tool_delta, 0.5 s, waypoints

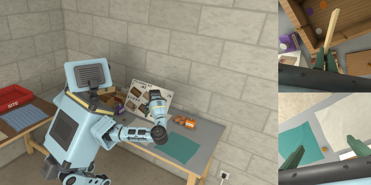R 149 943 1336, 0 100 0, -71 0 71, 110. L -247 952 1776, 0 100 0, -53 0 85, 6. Base. Camera 1137, 3 48 88, 100 -6 0

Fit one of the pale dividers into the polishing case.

L558479507500500442494 B500500500
